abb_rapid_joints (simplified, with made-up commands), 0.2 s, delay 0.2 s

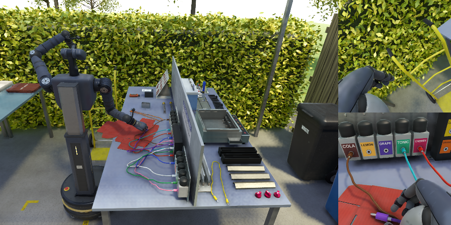R joints 28 -2 139 127 32 -86 -17, 43 -547 48, 57 -23 -79, -37 -93 0, 10, tips 15 29 124, 15 65 125, 6 43 74, -10 41 66, -21 39 60. L joints 129 33 -82 85 91 -99 52, 530 143 589, 0 0 -100, -100 0 0, 96, tips 15 12 123, 21 -106 124, 4 -106 125, -13 -107 122, -28 -104 102. Torso joints 761. Base. Camera -1681 -631 1081, 89 -7 -45, -6 -100 4
T_ROB_R: MoveAbsJ [27.7,-2.4,139.4,126.5,31.8,-85.5,-16.8], v10, fine, tool0;
T_ROB_R: g_MoveTo 9.5;
T_ROB_R: Set_thumb [15.2,29.2,124.4];
T_ROB_R: Set_index [15.1,64.6,125.5];
T_ROB_R: Set_middle [6.0,42.9,74.1];
T_ROB_R: Set_ring [-10.1,40.5,65.8];
T_ROB_R: Set_little [-21.1,39.3,59.7];
T_ROB_L: MoveAbsJ [128.6,33.1,-82.0,85.4,90.7,-98.9,52.5], v10, fine, tool0;
T_ROB_L: g_MoveTo 96.0;
T_ROB_L: Set_thumb [15.1,12.0,123.1];
T_ROB_L: Set_index [21.1,-105.7,124.2];
T_ROB_L: Set_middle [4.0,-106.2,125.3];
T_ROB_L: Set_ring [-12.5,-106.9,121.5];
T_ROB_L: Set_little [-28.1,-104.4,102.2];
Set_torso [761.4];
Set_base [0.0,0.0,0.0];

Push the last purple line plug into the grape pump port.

T_ROB_R: MoveAbsJ [30.5,-1.0,139.0,125.9,30.0,-85.0,-20.3], v80, fine, tool0;
T_ROB_R: g_MoveTo 9.8;
T_ROB_R: Set_thumb [14.4,29.0,124.7];
T_ROB_R: Set_index [14.9,64.3,125.4];
T_ROB_R: Set_middle [5.7,43.2,73.7];
T_ROB_R: Set_ring [-10.1,40.2,65.1];
T_ROB_R: Set_little [-21.6,39.5,59.2];
T_ROB_L: MoveAbsJ [128.6,32.9,-82.1,85.0,90.7,-98.9,52.3], v10, fine, tool0;
Set_base [0.1,0.0,0.0];
